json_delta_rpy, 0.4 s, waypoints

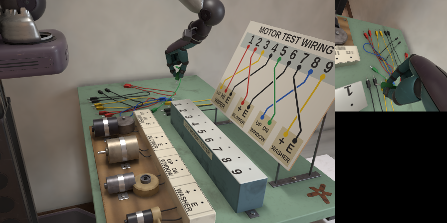R 500 -37 175, 12 10 -99, -64 77 0, 1, tips 16 36 125, 16 58 126, 7 45 63, -10 43 56, -22 42 51. Base. Camera 148 -930 489, 30 85 -43, 94 -33 0

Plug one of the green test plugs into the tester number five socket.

{"arm": {"position": {"x": 6.4, "y": -149.1, "z": 50.0}, "rotation": {"roll": 13.2, "pitch": -15.3, "yaw": -21.7}, "grip": 0.00, "thumb": {"thumb_x": 0.9, "thumb_y": 10.8, "thumb_z": -3.2}, "index": {"index_x": 1.6, "index_y": -10.6, "index_z": -3.7}, "middle": {"middle_x": 0.0, "middle_y": 0.0, "middle_z": 0.1}, "ring": {"ring_x": -0.1, "ring_y": 0.2, "ring_z": -0.1}, "little": {"little_x": 0.3, "little_y": 0.0, "little_z": 0.0}}, "base": {"forward": -0.1, "left": -0.1, "turn_left": 0.0}}
